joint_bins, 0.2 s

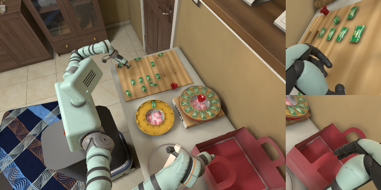R joints 65 130 -35 98 144 -79 26, 448 -483 259, 0 0 -100, 100 0 0, 81, tips 13 -10 103, 18 89 104, 3 90 105. L joints 17 72 19 135 112 -94 38, 420 285 52, 2 -2 -100, -80 60 -3, 22, tips 13 -15 91, 13 -64 91, 5 -37 62. Torso joints 134. Base. Camera 229 -534 955, 20 51 -84, 90 -43 -5

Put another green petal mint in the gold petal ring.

128 128 129 128 128 127 128 255 128 128 128 128 128 128 128 128 128 101 115 162 112 148 116 92 72 128 128 128 128 128 128 128 128 128 127 128 128 128
